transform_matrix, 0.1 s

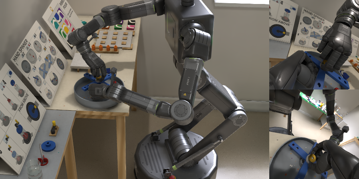R 458 53 111, 0 0 -100, -69 73 0, 26, tips 15 26 124, 24 67 125, 6 66 125, -10 40 66, -22 39 59. L 464 84 73, -15 -85 -50, -98 18 0, 0, tips 21 -44 80, 19 -39 120, 6 -44 74, -10 -41 66, -22 -39 60. Base. Camera 570 1677 1162, -15 -81 -57, -98 18 0
right matrix: -0.726 -0.687 -0.003 0.458 -0.687 0.726 0.001 0.053 0.002 0.003 -1.000 0.111; gripper: 0.026; thumb: 0.015 0.026 0.124; index: 0.024 0.067 0.125; middle: 0.006 0.066 0.125; ring: -0.010 0.040 0.066; little: -0.022 0.039 0.059
left matrix: -0.089 -0.984 -0.153 0.464 -0.494 0.177 -0.851 0.084 0.865 0.000 -0.502 0.073; gripper: 0.000; thumb: 0.021 -0.044 0.080; index: 0.019 -0.039 0.120; middle: 0.006 -0.044 0.074; ring: -0.010 -0.041 0.066; little: -0.022 -0.039 0.060
base: 0.000 0.000 0.000

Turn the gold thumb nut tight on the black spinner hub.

right matrix: -0.824 -0.567 0.003 0.458 -0.567 0.823 -0.005 0.053 0.000 -0.006 -1.000 0.110; gripper: 0.009; thumb: 0.016 0.035 0.122; index: 0.023 0.064 0.124; middle: 0.006 0.064 0.124; ring: -0.010 0.040 0.064; little: -0.021 0.039 0.057
left matrix: -0.089 -0.984 -0.153 0.464 -0.494 0.177 -0.851 0.083 0.865 -0.001 -0.502 0.073; index: 0.018 -0.042 0.122; ring: -0.010 -0.040 0.067
